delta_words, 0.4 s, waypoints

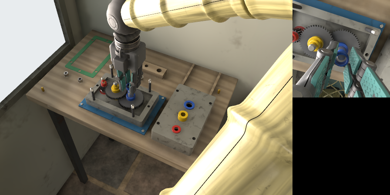R -45 596 542, 0 100 0, 89 0 -45, 21. Camera 707, 0 77 63, 100 0 0

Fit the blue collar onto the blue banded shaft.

R down 24 tipaway 0 close 21
